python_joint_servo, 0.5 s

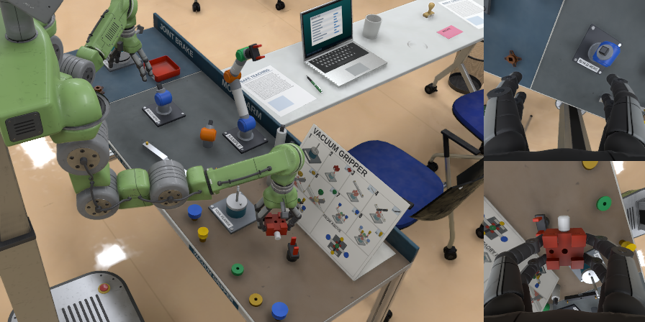R joints 17 5 73 27 131 133 -42, 553 -343 151, 0 -1 -100, -92 40 -1, 52, tips 18 -34 146, 18 35 146, -18 35 146, -18 -33 146. L joints 38 -8 87 32 125 142 -152, 440 475 186, 3 0 -100, 53 -85 1, 126, tips 18 74 147, 18 -74 147, -18 -74 147, -18 74 147. Torso joints 738. Base. Camera -127 -1156 1400, 40 60 -70, 87 -49 7
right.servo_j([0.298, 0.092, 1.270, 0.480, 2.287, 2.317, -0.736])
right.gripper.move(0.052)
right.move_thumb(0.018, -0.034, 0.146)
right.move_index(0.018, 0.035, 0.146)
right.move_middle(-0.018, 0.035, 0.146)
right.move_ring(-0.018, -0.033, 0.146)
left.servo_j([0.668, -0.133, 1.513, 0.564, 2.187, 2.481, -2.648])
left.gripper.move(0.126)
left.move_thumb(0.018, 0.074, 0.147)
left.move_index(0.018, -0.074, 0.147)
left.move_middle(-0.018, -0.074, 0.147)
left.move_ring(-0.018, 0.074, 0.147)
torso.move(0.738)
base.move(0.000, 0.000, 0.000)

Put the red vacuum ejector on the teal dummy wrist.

right.servo_j([0.072, -0.032, 1.305, 0.669, 2.130, 2.532, -0.065])
right.gripper.move(0.037)
right.move_thumb(0.018, -0.015, 0.141)
right.move_index(0.018, 0.007, 0.139)
right.move_middle(-0.018, 0.007, 0.139)
right.move_ring(-0.018, -0.006, 0.138)
left.servo_j([0.668, -0.133, 1.513, 0.564, 2.188, 2.481, -2.648])
